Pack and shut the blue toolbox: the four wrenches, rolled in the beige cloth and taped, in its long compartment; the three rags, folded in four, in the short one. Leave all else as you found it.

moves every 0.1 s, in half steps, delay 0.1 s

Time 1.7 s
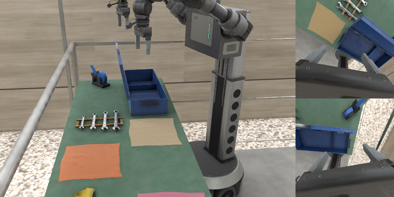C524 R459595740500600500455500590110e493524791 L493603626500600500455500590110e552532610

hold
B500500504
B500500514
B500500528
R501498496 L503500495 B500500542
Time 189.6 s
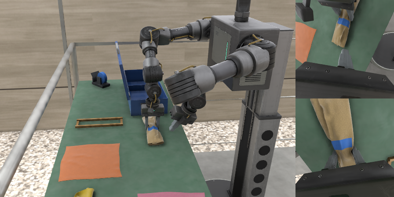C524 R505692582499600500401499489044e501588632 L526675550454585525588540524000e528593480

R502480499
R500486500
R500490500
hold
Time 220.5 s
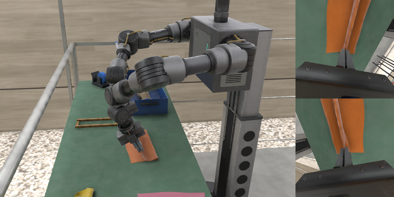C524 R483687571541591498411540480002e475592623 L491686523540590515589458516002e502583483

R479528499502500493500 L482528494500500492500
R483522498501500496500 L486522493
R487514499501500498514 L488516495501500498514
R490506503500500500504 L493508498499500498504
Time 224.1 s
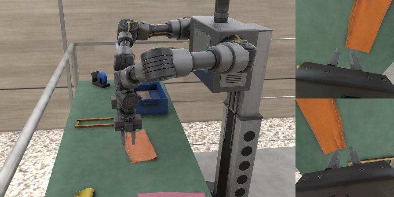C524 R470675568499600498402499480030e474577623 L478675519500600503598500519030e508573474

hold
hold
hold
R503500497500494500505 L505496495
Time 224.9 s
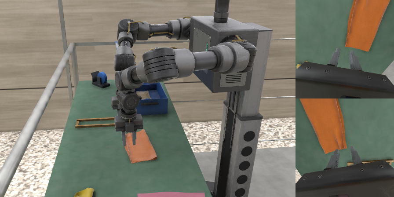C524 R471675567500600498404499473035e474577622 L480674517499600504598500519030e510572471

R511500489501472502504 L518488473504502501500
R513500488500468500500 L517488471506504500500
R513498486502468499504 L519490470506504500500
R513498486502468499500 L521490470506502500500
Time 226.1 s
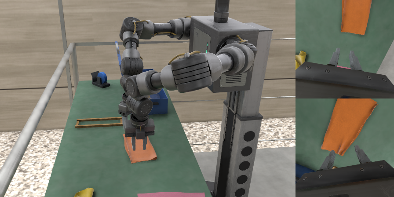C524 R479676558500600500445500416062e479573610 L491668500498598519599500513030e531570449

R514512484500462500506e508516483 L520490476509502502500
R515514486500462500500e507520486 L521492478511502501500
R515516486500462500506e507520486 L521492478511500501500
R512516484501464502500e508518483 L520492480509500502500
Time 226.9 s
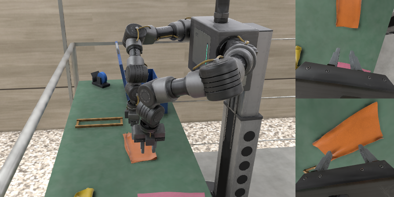C524 R485682551500600500497500400084e483581603 L500664490496595532599500511030e549571438

R507514494500482500500e506512490 L507496494
R505514497500486500500e502516493
R503512497500490500504e501518498
R503514497500492500500e502520501
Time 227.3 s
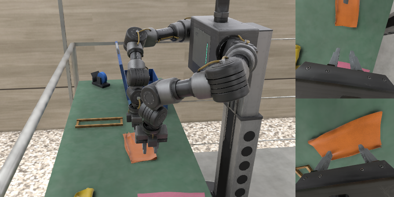C524 R486685550500600500511500401084e484584602 L501664489496594534599500511030e552571437

R503514497500492500500e503518497
R504514499500492500497 L500500500
R504514499500494500500
R501514498500494500500
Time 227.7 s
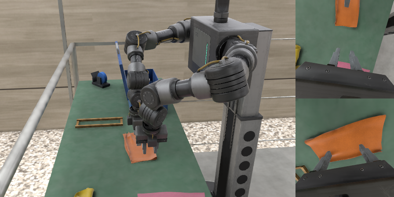C524 R487689549500600500517500402088e484588601 L501664489496594534599500511030e552571437

R501514498500494500500
R502510499
R502508499498496501500e499514502
R500508500e497522505
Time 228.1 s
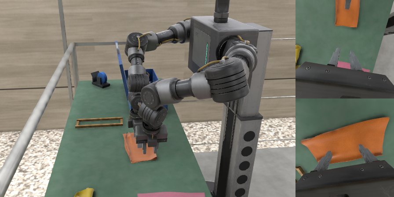C524 R487691549500600500521500402085e485589601 L501664489496594534599500511030e552571437

R500506500500498500500e501516502
R500504500e502508499
hold
hold
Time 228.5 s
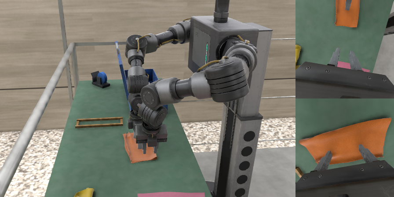C524 R487693549500600500523500403085e485592601 L501663489496594534599500511030e552571437

hold
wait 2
R501498502
hold
R501500502
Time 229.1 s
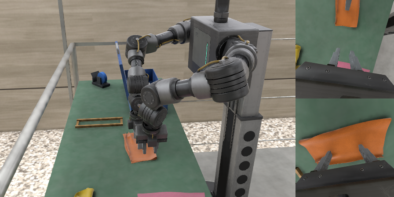C524 R488693549500600500523500403085e485593601 L501664489496594534599500511030e552571437

hold
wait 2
R500504500
R500508500
R502512499
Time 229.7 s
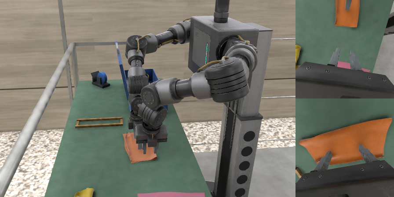C524 R488693549500600500523500403085e485593601 L501664489496594534599500511030e552571437

R500512500
R501512502
R501510502
hold
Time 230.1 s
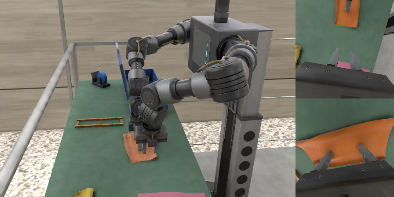C524 R488696549500600500523500403085e485595601 L501664489496594534599500511030e552571437

hold
R500502500500500500497
hold
hold
hold
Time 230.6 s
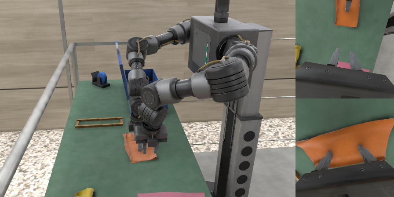C524 R488696549500600500523500403082e486595601 L501664489496594534599500511030e552571437

R501502502500500500494
hold
hold
hold
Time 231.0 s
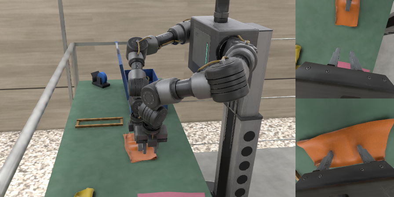C524 R488696549500600500523500403076e486595601 L501664489496594534599500511030e552571437

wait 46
R498502501500500500490
hold
hold
R501502502
R501502502500500500490
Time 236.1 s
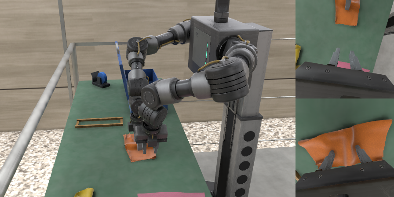C524 R488696549500600500523500403066e486595601 L501663489496594534599500511030e552571437

hold
hold
hold
R500502500500500500493
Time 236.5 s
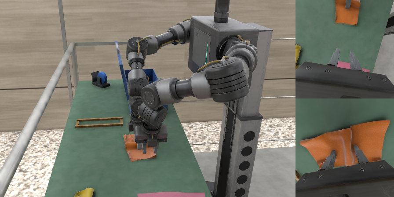C524 R488696549500600500523500403056e486595601 L501663489496594534599500511030e552571437

hold
hold
R501502502
R501502502500500500496
hold
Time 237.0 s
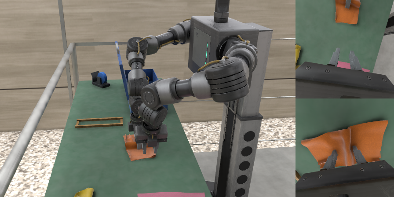C524 R488696549500600500523500403049e486595601 L501663489496594534599500511030e552571437

hold
hold
R500502500500500500497
hold
hold
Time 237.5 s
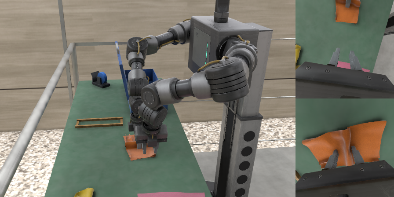C524 R488696549500600500523500403042e486595601 L501663489496594534599500511030e552571437

hold
R501502502500500500495
hold
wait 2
R501502502500502500494
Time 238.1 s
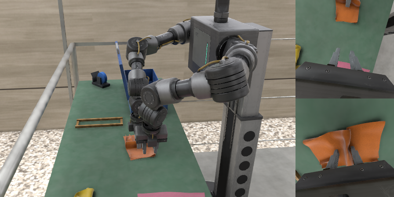C524 R488696549500600500523500403037e486595601 L501664489496594534599500511030e552571437

hold
hold
hold
R500502500499500498494
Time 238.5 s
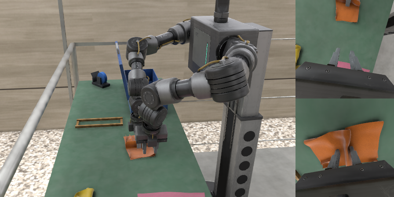C524 R488696549500600500523500403031e485595601 L501664489496594534599500511030e552571437

hold
R501502502500500500497
hold
R500502500502500499496
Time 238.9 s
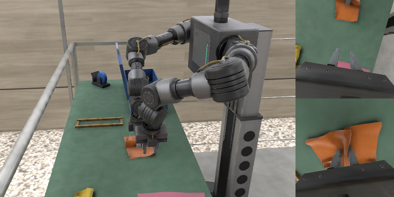C524 R488696549500600499523500403023e485595601 L501663489496594534599500511030e552571437

hold
R501502502500500500497
hold
R499502502500500500496
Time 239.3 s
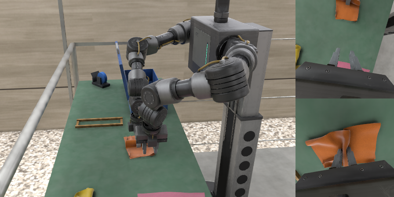C524 R488696549500600500523500403016e486595601 L501664489496594534599500511030e552571437

hold
hold
hold
R501502502500500500495
hold
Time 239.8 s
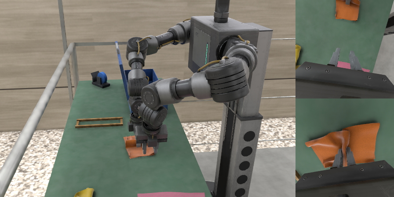C524 R488696549500600500523500403009e486595601 L501664489496594534599500511030e552571437

R500502500500500500497
R500502500
hold
hold
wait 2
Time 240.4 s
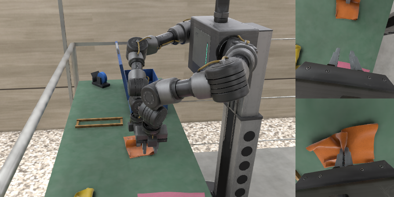C524 R488696549500600500523500403003e486595601 L501663489496594534599500511030e552571437

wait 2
R500494500
R500488500
R498482501
R501476502
R501474502
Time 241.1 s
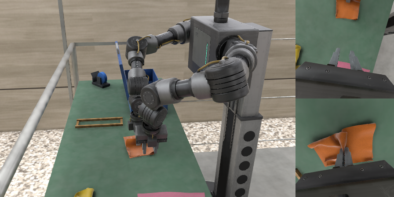C524 R488694549500600500523500403003e485594601 L501664489496594534599500511030e552571437

R500472500
R501468502
R501464502
R501460504
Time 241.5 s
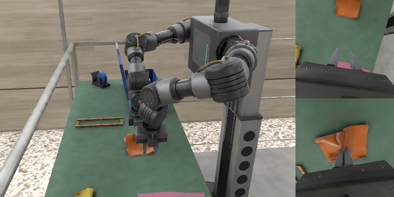C524 R488688549500600500523500403003e484589602 L501664489496594534599500511030e552571437

R502456506
R504452507
R505450509
R503450510
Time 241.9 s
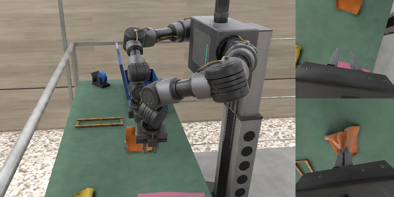C524 R488678550500600500523500403003e482583605 L501664489496594534599500511030e552571437

R503452510
R503456510
R504460507
R502470506
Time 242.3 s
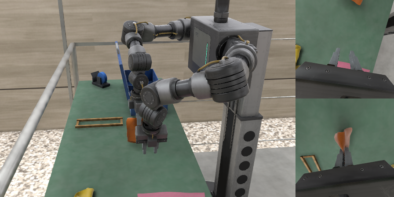C524 R489668552500600500523500403003e480575608 L501664489496594534599500511030e552571437

R501478504
R501488502
hold
hold
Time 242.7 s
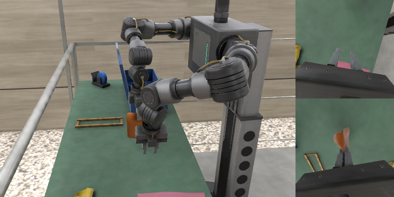C524 R489663553500600500523500403003e480572609 L501664489496594534599500511030e552571437

hold
hold
hold
hold
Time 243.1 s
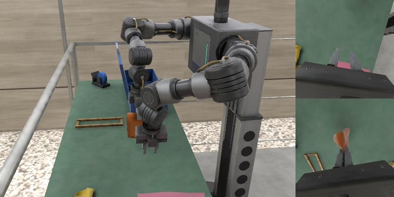C524 R489663553500600500523500403003e480572609 L501664489496594534599500511030e552571437

hold
hold
hold
hold
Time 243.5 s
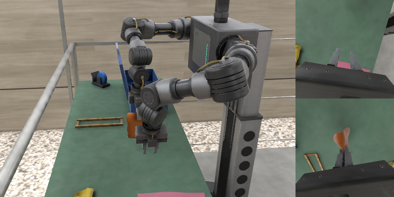C524 R489663553500600500523500403003e480572609 L501664489496594534599500511030e552571437

R501498504e502488499
R501492512500508500500e500478506
R502486522500516500500e496472516
R502478532500522500500e489472530
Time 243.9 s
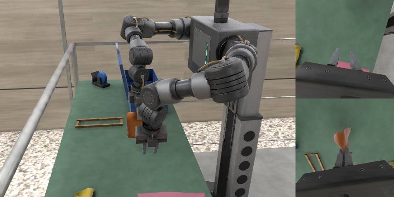C524 R489662554500600500521500402003e480570609 L501664489496594534599500511030e552571437

R503474541500526500500e487474537
R502470547500530500500e488466540
R503466551501534498500e489460544
R504466553501536498500e488468549
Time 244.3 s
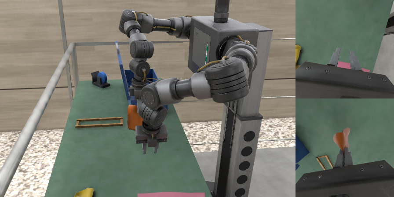C524 R490657562499600500502500400003e478563617 L501663489496594534599500511030e552571437

R504468555500538500500
R501468558500538500500e492470554
R502470562502536499500e497458552
R501474560502536499500e497464552
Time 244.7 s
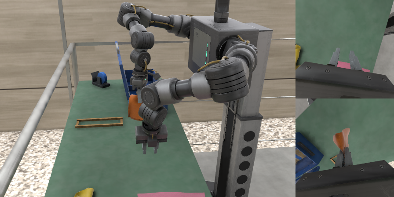C524 R490650574500600500474500403003e475556628 L501664489496594534599500511030e552571437

R501480558500534500500e495478553
R500486556500532500500
R498490556500530500500
R498492556500530500500
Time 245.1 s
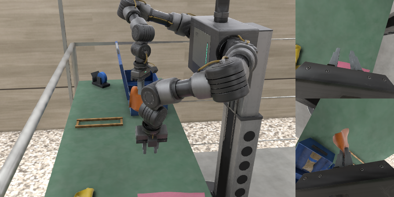C524 R491645586499600500451499413003e475551640 L501663489496594534599500511030e552571437

R498492556500530500500
R499492558500532500500
R499492560500532500500
R498492561501530502500
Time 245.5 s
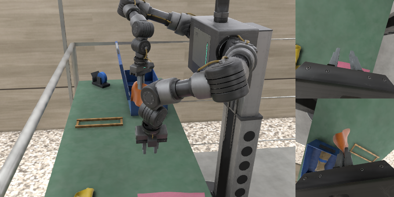C524 R490643598499600499432499427003e474550652 L501664489496594534599500511030e552571437

R495494559501528502500e509490556
R496494561499526502500e512490561
R498496561499524502500
R496496563501522502500
